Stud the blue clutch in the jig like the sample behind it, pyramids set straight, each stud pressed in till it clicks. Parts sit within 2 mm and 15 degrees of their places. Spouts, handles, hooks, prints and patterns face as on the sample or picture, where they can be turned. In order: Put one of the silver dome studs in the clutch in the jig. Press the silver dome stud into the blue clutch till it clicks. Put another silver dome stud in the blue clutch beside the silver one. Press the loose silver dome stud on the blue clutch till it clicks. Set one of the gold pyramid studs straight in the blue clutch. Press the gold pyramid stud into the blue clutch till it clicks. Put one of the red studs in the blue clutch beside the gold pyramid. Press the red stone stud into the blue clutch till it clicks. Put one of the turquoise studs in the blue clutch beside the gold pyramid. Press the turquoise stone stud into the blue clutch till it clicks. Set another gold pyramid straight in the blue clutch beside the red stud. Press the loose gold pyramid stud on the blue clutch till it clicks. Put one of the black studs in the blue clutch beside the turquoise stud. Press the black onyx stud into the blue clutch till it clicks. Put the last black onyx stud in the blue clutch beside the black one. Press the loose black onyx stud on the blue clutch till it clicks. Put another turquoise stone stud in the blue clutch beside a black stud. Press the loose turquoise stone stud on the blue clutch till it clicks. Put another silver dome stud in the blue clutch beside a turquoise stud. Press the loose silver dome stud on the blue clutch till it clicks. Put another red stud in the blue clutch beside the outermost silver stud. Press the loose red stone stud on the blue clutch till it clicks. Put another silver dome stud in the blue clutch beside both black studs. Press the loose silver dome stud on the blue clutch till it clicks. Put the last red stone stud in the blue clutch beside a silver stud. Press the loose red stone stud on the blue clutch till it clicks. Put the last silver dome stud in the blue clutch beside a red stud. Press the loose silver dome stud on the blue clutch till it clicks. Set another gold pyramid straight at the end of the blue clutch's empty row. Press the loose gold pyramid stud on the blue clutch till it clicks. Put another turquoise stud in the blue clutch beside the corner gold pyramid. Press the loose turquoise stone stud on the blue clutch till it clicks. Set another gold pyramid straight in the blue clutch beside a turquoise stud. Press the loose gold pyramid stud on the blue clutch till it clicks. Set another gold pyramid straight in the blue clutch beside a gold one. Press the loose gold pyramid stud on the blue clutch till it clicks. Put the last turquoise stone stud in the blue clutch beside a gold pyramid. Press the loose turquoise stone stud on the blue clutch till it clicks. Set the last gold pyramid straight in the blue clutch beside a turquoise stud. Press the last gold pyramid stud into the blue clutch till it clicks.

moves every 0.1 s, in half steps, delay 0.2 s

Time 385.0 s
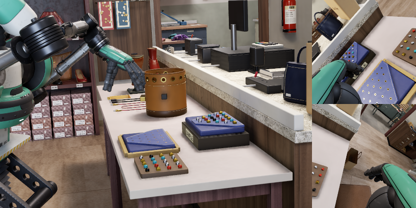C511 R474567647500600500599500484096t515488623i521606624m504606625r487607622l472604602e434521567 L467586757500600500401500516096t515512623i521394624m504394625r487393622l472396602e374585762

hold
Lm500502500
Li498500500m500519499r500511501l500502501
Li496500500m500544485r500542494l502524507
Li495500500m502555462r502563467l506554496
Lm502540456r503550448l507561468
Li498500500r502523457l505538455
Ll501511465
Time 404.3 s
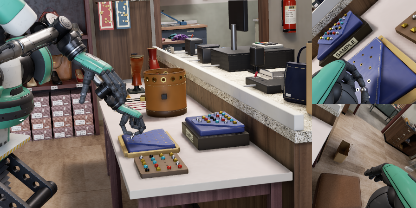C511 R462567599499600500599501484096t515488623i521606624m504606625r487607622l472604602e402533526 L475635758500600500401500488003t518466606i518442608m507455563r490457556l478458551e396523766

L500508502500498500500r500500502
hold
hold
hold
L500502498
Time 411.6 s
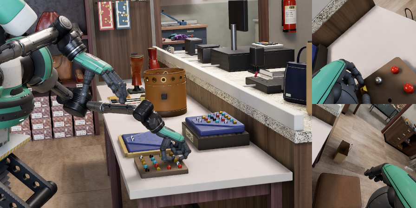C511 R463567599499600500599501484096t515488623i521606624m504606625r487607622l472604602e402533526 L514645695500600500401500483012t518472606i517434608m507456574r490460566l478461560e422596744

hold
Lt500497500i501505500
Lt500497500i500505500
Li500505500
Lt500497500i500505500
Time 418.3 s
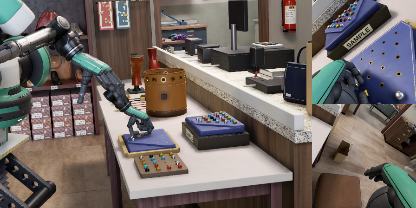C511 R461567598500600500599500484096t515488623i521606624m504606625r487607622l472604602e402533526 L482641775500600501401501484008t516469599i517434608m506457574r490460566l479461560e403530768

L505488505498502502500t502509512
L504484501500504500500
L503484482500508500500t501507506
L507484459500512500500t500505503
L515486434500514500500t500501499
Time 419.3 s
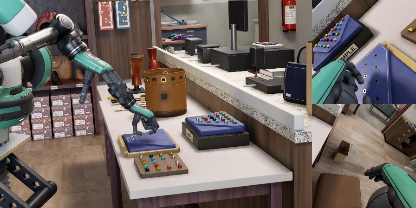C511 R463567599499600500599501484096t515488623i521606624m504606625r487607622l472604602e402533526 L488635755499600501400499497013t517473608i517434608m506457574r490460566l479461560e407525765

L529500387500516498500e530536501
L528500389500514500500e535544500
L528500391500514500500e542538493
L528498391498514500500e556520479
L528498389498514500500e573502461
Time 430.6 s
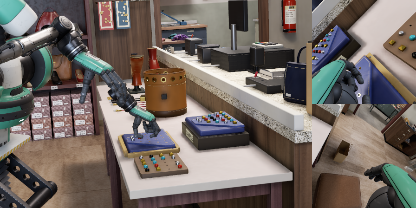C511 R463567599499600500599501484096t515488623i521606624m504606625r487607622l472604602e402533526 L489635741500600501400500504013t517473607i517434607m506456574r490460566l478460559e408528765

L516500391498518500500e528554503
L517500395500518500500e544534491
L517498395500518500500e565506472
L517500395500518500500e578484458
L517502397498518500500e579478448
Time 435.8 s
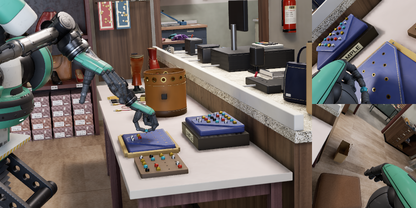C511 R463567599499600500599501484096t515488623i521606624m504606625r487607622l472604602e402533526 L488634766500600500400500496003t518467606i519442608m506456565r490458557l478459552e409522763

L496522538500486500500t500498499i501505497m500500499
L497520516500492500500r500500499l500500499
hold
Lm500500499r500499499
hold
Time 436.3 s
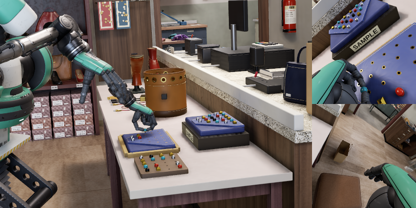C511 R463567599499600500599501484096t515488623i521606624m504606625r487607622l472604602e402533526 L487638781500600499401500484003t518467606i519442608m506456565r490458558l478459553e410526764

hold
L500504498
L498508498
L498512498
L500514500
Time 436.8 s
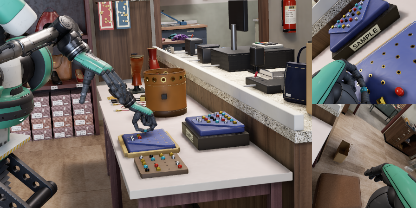C511 R463567599499600500599501484096t515488623i521606624m504606625r487607622l472604602e402533526 L487638781500600500401500484003t518467606i519442608m506456565r490457557l478459552e410526764

L500510500
hold
Lt499498499
Lt499499499i500504498m500500501r500501501l501500501
hold
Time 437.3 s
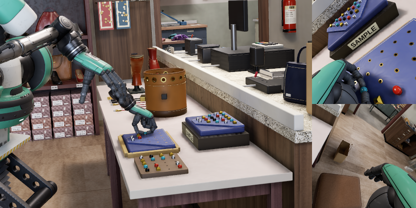C511 R462567599499600500599501484096t515488623i521606624m504606625r487607622l472604602e402533526 L486641781500600500401500484003t518467607i519443608m506456565r490457557l478459552e409529765

Li500502499
L500498500t501500500i501500500m500500499r500499499l500500499
Lt500501500i500499500m500500499
Lt500502500i500498500
Lt500503500i500498499
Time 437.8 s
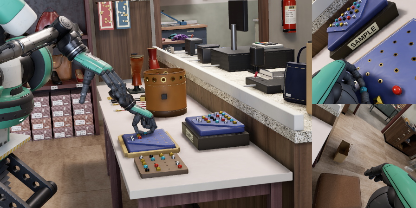C511 R462567599499600500599501484096t515488623i521606624m504606625r487607622l472604602e402533526 L486641781500600500401500484003t518467606i518442608m506456565r490458558l479459553e409529765

Lt500503501i500497500
L500496500t500504500i499494500m500501504r500501502l500501502
L500488500t500502500m500500506l501502503
L504482501m500500506r500503504l500501505
L510482504m500500505r500503504
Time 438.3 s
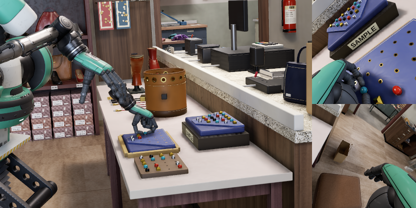C511 R463567599499600500599501484096t515488623i521606624m504606625r487607622l472604602e402533526 L486641781500600500401500484009t518471607i518438608m506456565r490458558l478459552e409529765

L515492505m500500504r500502504l500501503
L519500505l501501502
L513510504r500500502l501500502
L506516503
L498528500t499500500r500499501
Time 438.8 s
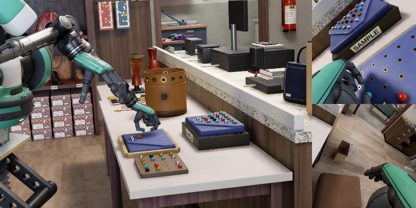C511 R462567599499600500599501484096t515488623i521606624m504606625r487607622l472604602e402533526 L489638781500600500401500484012t518472607i518434608m506456573r490461563l478461558e413526763

L496544499r500499501
L496550501
hold
Lt501504507r500500501
Lt501506510
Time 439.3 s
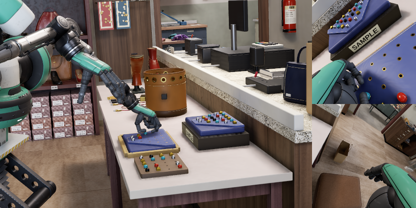C511 R461567598500600500599500484096t515488623i521606624m504606625r487607622l472604602e402532526 L490640781501600500401501484009t517469601i518434608m506456574r490460565l479461559e414530764

L501538504t501507511
L501534504t501508512
L503516505t501508512
L503498505t501509512
L502490500
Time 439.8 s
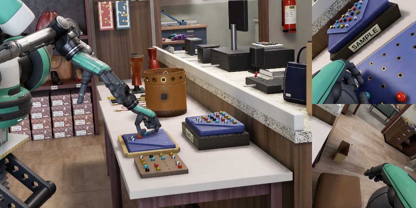C511 R461567598500600501599500484096t515488623i521606624m504606625r487607622l472604602e402533526 L490640781501600500401501484009t517469600i518434608m506456574r490460566l479461559e414530764

L497484493t501508508
L495484471t501506505
L495486444t501504502
L497492418t500497496
L498496400t500494494e460518520
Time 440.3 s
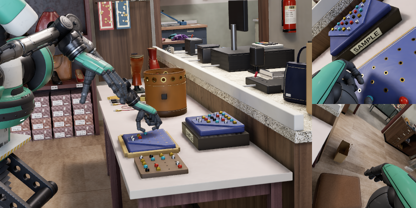C511 R463567599499600500599501484096t515488623i521606624m504606625r487607622l472604602e402533526 L490637779500600500401500484018t518478613i518434608m506456574r490460566l479461559e414524762

L498500390e471524518
L496500386e484528514
L494500386t500499499
L494500386
L496500386
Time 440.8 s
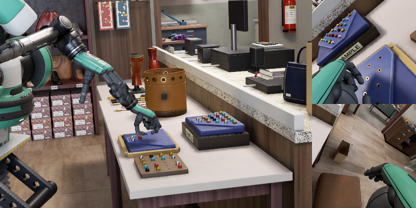C511 R463567599499600500599501484096t515488623i521606624m504606625r487607622l472604602e402533526 L489636755500600500401500484013t518473607i518434608m506456574r490460566l479461559e405529767

L497500384
L497500384
L496500386
L496500388
L498498388
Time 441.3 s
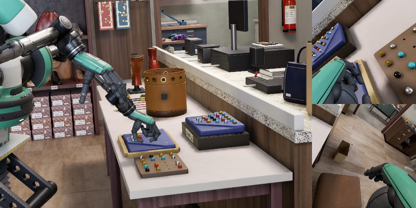C511 R463567599499600500599501484096t515488623i521606624m504606625r487607622l472604602e402533526 L488636726500600500401500484012t518472607i518434608m506456574r490460566l479461559e406546769

L498500390
L497504396
L497514416500500498500
L498524439
L497526467
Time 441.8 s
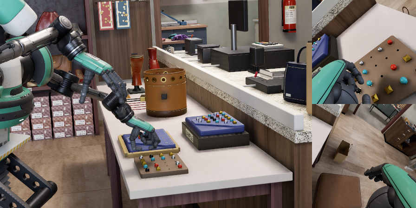C511 R463567599499600500599501484096t515488623i521606624m504606625r487607622l472604602e402533526 L487636698499600500401499483012t518472607i518434608m506456574r490460566l479461559e409582761

L498520488
L498512500
hold
hold
hold
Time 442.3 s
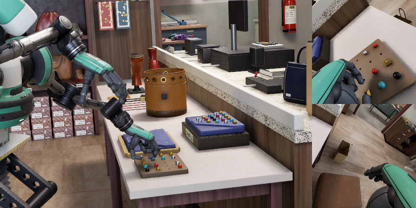C511 R463567599499600500599501484096t515488623i521606624m504606625r487607622l472604602e402533526 L487641690500600500401500483012t518472607i518434608m506456574r490460566l479461559e411591755

L498502502
L495506503
L495512503
L498518502
L498518500
L498514500
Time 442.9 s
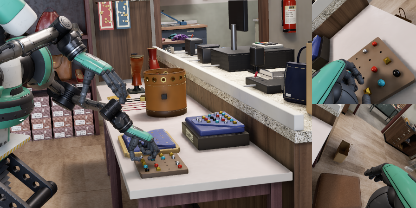C511 R463567599499600500599501484096t515488623i521606624m504606625r487607622l472604602e402533526 L486642690500600500401500483012t518472607i518434608m506456574r490460566l479461559e410591755

hold
L500502500
hold
hold
Lt500495500i501505500
hold
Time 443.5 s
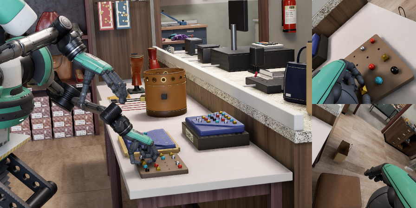C511 R463567599499600500599501484096t515488623i521606624m504606625r487607622l472604602e402533526 L486645690500600500401500483012t518472607i518434608m506456574r490460566l479461559e410592755

Li500505500
Li500505500
Lt499498499i500505500
Li501505500
Lt500501499i500501499
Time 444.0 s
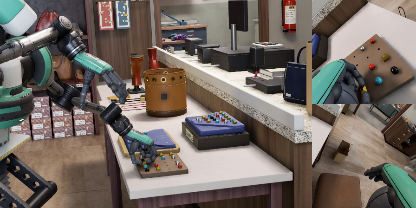C511 R463567599499600500599501484096t515488623i521606624m504606625r487607622l472604602e402533526 L486645690500600500401500483004t518467607i518441608m507456574r490460566l479461559e410592755

Lt501498499i501503498m500500499r500499499l500500499
Lt501497498i501504497m500500497r500500497l500500497
Lt501495498i501505497
L500496500t501494498i501507497m500500497r500500497l501500497
L500490500m500500497r500500497l501499498
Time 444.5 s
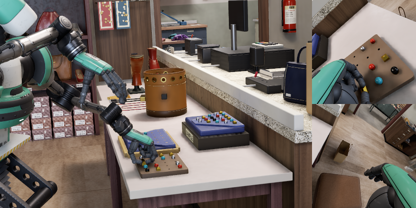C511 R462567599499600500599501484096t515488623i521606624m504606625r487607622l472604602e402533526 L486645690500600500401500483003t518467606i519442608m507456572r491460564l479461557e410592755

L499474504t500494497m500500497l501499498
L498456510m500500497r500500497l500500498
L499450532
L497458566i501507496m500500497r499500497l500500498
L494474596e475376565
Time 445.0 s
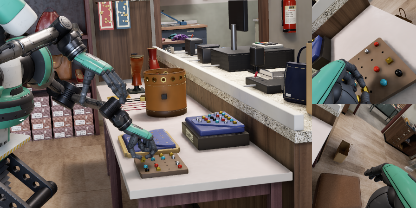C511 R463567599499600500599501484096t515488623i521606624m504606625r487607622l472604602e402533526 L486639692500600500401500483003t518467607i519442608m507456567r491460560l479460554e410590756

L492488612500500502500m500500497r500499498l500499498e478336561
L491496616e494302539
L493500618e507298509
L493500620m500499499r499499499l500499499e506326487
L493498620
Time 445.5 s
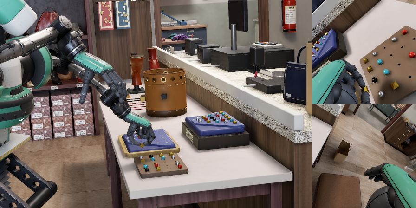C511 R462567599499600500599501484096t515488623i521606624m504606625r487607622l472604602e402533526 L485634717500600500401500484003t518467607i518442608m507456564r491459557l479459551e406556769

L493496618
L494500614r500498499
L494506600
L495512578
L496520550
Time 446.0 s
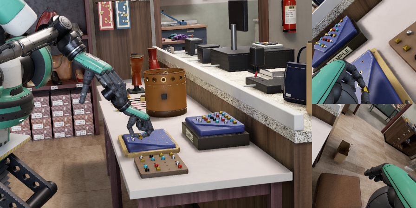C511 R462567599499600500599501484096t515488623i521606624m504606625r487607622l472604602e402533526 L483634746500600500401500484003t518467607i518442608m507455563r490458556l478458551e404526766

L498520524
L499516508
L500506500502500500500
hold
hold
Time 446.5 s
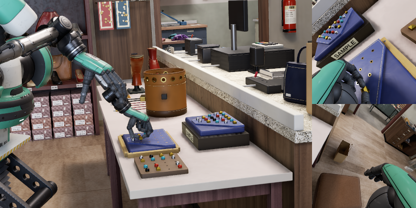C511 R463567599499600500599501484096t515488623i521606624m504606625r487607622l472604602e402533526 L483638755500600500401500484003t518467607i518442608m507455563r490457556l478458551e403527766

hold
L502502500
L504504501
L504508501
L502512500
hold
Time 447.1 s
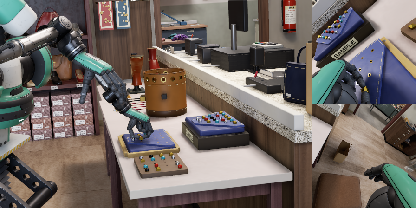C511 R462567599499600500599501484096t515488623i521606624m504606625r487607622l472604602e402533526 L483639755500600500401500484003t518467607i518442608m507455563r490457556l478458551e404528767

hold
hold
Lt500496498i501505497
Lt500499499i500502499
Lt500501500i500499500
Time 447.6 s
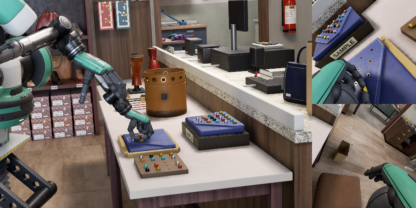C511 R462567599499600500599501484096t515488623i521606624m504606625r487607622l472604602e402533526 L483640755500600501401500484003t518467607i518442608m507455563r490457556l478458551e404530767

Lt500502500
Lt500503500i500498500
L500498500t500503500i500497500
L498490500t500505501i499493500m500501502r500501501l500501501
L500484500t500503500m500501505r500501502
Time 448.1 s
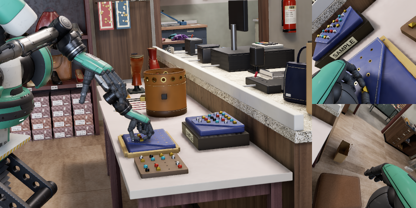C511 R463567599499600500599501484096t515488623i521606624m504606625r487607622l472604602e402533526 L483640755500600501401500484006t518469606i518441608m507455563r490457556l478458551e404530767

L506484501m500502507r500502506l500501504
L514490502t500499500m500501507r500501504l501501504
L517498505i500500499m500500506l501501506
L517504505r500502503
L512512504r500502503l500501504
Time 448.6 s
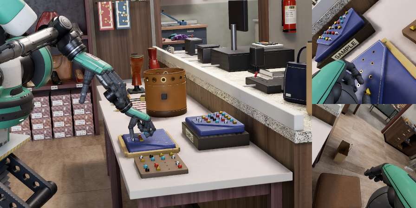C511 R462567599499600500599501484096t515488623i521606624m504606625r487607622l472604602e402533526 L484638756500600501401500484012t518473606i517434608m507457570r490459560l478460554e405527766

L504522501m500500501r500501503l500500502
L498536500
L496548499r500499501
L498548502r500499501
Lt501503506r500499501
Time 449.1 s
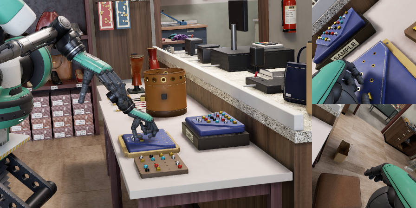C511 R462567598500600500599500484096t515488623i521606624m504606625r487607622l472604602e402533526 L486639756500600501401500484010t517471603i517434607m507457574r490461564l478461559e406530767

Lt501505509r500500501
Lt501507511r500500501
Lt502508512
L507526505498500502500t502509513
L507506505t502509513
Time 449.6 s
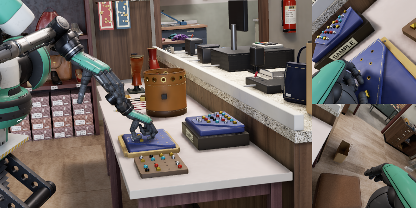C511 R461567598500600500599500484096t515488623i521606624m504606625r487607622l472604602e402533526 L485641756501600501401501484008t516468599i517434607m507457574r490460566l478461559e406532767

L507492505t503509512
L502486500500504500500
L498486486500510500500t502506505
L498486461500514498500
L500488437500514498500t500502500e507496497
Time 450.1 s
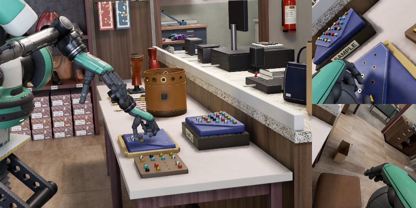C511 R463568599499600500599501484096t515488623i521606624m504606625r487607622l472604602e402533526 L487638756499600500401499485013t518474610i517434607m507457574r490460566l478461559e407528766

L502492415500516500500t499496495
L502498403500516500500t499494494
L503500395498516500500
L503500395500516500500t499497498
L503500393500516500500e519550507
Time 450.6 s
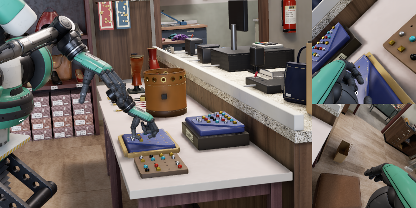C511 R462567599499600500599501484096t515488623i521606624m504606625r487607622l472604602e402533526 L487635742500600500400500497015t518476610i517434607m507457574r490460566l478461559e408527765

L503500397500516500500e517562509
L503500407498514500500e522554504
L504498415498512500500e543522487
L503498409500512500500e573482465
L502498399500514500500e592464444
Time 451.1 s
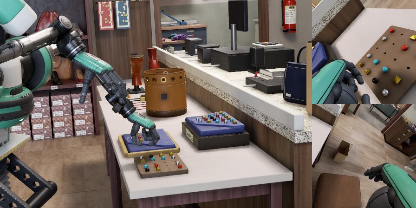C511 R463567599499600500599501484096t515488623i521606624m504606625r487607622l472604602e402532526 L488635714500600501401499511011t517472606i517434607m507457574r490460566l478461559e413540767

L503498393498516500500e589468438
L503502393498516500500e581480438
L502504399498516500500e573492435
L503504407498516498500
L502516427500516500500
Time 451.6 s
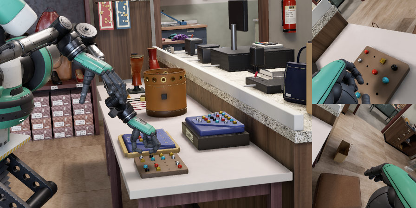C511 R463567599499600500599501484096t515488623i521606624m504606625r487607622l472604602e402533526 L489635691499600501402499522011t517472606i517434607m507457574r490460566l478461559e434534754

L500524447500514500500
L500524474498510500500
L500518490498506500500
L500510500
hold
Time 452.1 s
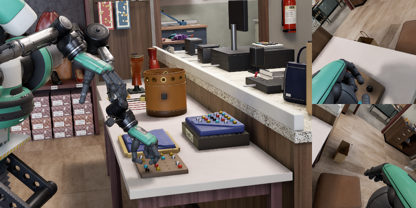C511 R463567598499600500599501484096t515488623i521606624m504606625r487607622l472604602e402533526 L489640671500600500406499535011t517472606i517434607m507457574r490460566l478461559e445536741

hold
hold
L505502497500502500500
L507506493
L507512495
L502518498
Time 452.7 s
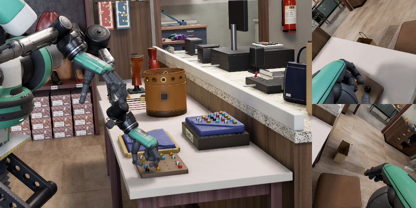C511 R463567599499600500599501484096t515488623i521606624m504606625r487607622l472604602e402533526 L489641671500600500407500537011t517472606i517434607m507457574r490460566l478461559e446537741

L500516500
L500512500
L500506500
hold
hold
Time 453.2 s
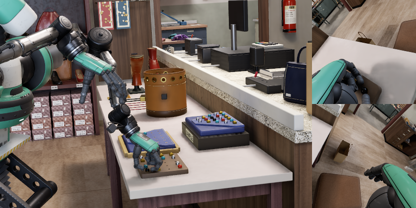C511 R463567599499600500599501484096t515488623i521606624m504606625r487607622l472604602e402533526 L490645670500600500407500537011t517472606i517434607m507457574r490460566l478461559e448539740

hold
Lt500496500i500505500
hold
hold
Lt500498500i500505500
Lt500498500
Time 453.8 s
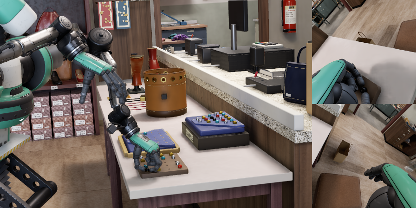C511 R463567599499600500599501484096t515488623i521606624m504606625r487607622l472604602e402533526 L490645670500600500407500537006t517468606i518438608m507457574r490460566l478461559e448539740

Lt500498500i500505500
Lt500501499i500501499
Lt501498498i501503498m500500499r500500499l501500499
Lt501496497i501504497m500500497r500500497l501500497
Lt501495498
